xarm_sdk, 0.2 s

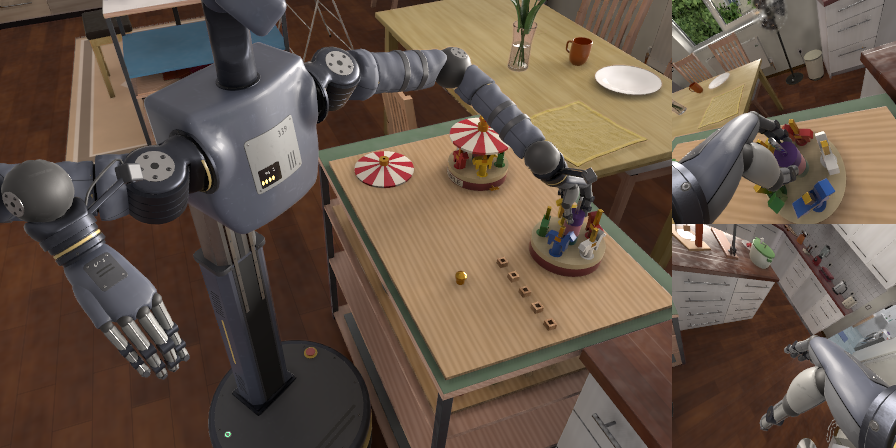R 304 -408 1329, 0 0 -100, 100 0 0, 96, tips 15 -12 123, 21 106 124, 4 106 125, -13 107 122, -28 104 102. L 551 542 998, 24 -4 -97, -21 -98 -1, 31, tips 16 -22 124, 24 -68 125, 6 -68 125, -10 -43 56, -22 -42 51. Base. Camera 796 -569 1903, -51 54 -67, 76 65 -5
right.set_servo_cartesian([304.2, -408.3, 1329.0, -180.0, 0.0, 90.0])
right.set_gripper_position(850)
right.move_thumb(14.9, -12.0, 123.1)
right.move_index(21.1, 105.6, 124.2)
right.move_middle(3.9, 106.3, 125.3)
right.move_ring(-12.6, 106.7, 121.6)
right.move_little(-28.2, 104.4, 102.2)
left.set_servo_cartesian([550.8, 542.0, 997.8, -179.6, -13.9, -12.0])
left.set_gripper_position(271)
left.move_thumb(15.9, -22.4, 124.1)
left.move_index(24.4, -67.5, 125.5)
left.move_middle(6.1, -68.4, 125.1)
left.move_ring(-10.1, -43.4, 55.6)
left.move_little(-21.9, -41.9, 51.1)
base.move(0.0, 0.0, 0.0)

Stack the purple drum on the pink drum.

right.set_servo_cartesian([304.1, -408.3, 1329.0, -180.0, 0.0, 90.0])
left.set_servo_cartesian([550.7, 542.1, 998.0, -179.6, -13.9, -12.0])
left.set_gripper_position(139)
left.move_thumb(17.2, -39.4, 120.0)
left.move_index(22.9, -58.4, 123.3)
left.move_middle(6.0, -59.7, 122.2)
left.move_ring(-10.2, -43.7, 55.4)
left.move_little(-21.2, -41.0, 52.0)
base.move(0.1, 0.0, 0.0)
